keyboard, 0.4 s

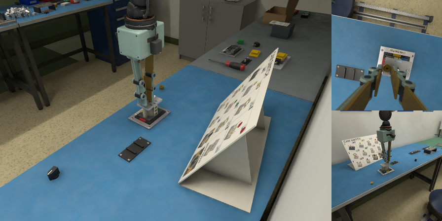R -72 444 686, 0 100 0, 55 0 83, 24. Base. Camera 553, 0 59 81, 100 1 0

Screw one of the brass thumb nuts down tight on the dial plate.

> f3 q1 x8
